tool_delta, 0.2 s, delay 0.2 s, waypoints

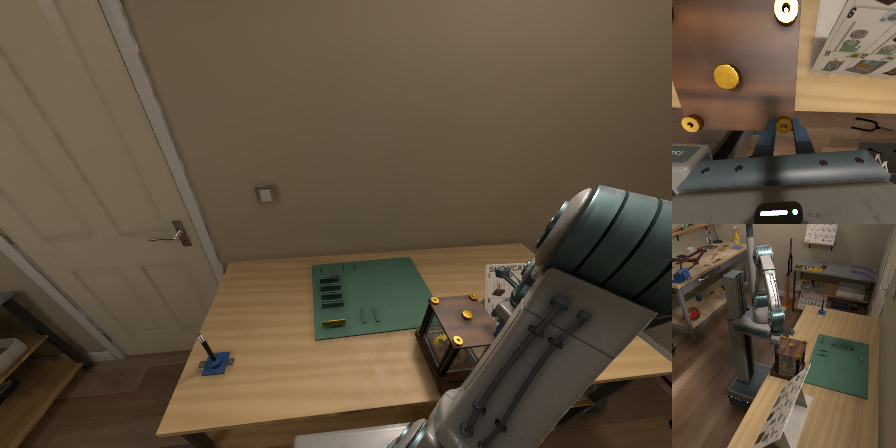R 458 586 343, 0 100 0, 98 0 22, 24. Base. Camera 811, 0 55 83, 100 0 0

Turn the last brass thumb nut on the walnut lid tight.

R501500500501500603489 B500500500
